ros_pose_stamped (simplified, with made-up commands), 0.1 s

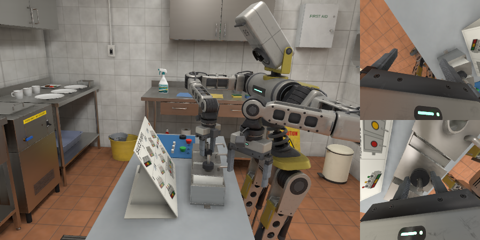R 330 15 152, 0 0 -100, -85 -52 0, 53. L 310 380 233, 1 0 -100, 55 -84 0, 110. Base. Camera 629 1033 607, -16 -94 -29, -99 16 2
right_pose: {position: {x: 0.3305, y: 0.0150, z: 0.1517}, orientation: {x: -0.873, y: 0.487, z: 0.002, w: 0.001}}
right_gripper: {position: 0.0529}
left_pose: {position: {x: 0.3096, y: 0.3799, z: 0.2329}, orientation: {x: 0.958, y: 0.286, z: 0.003, w: 0.001}}
left_gripper: {position: 0.1100}
base: {forward: 0.0000, left: 0.0000, turn_left: 0.000}

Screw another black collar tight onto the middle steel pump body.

right_pose: {position: {x: 0.3307, y: 0.0149, z: 0.1517}, orientation: {x: -0.954, y: 0.299, z: 0.002, w: 0.000}}
left_pose: {position: {x: 0.3095, y: 0.3798, z: 0.2330}, orientation: {x: 0.958, y: 0.286, z: 0.003, w: 0.001}}
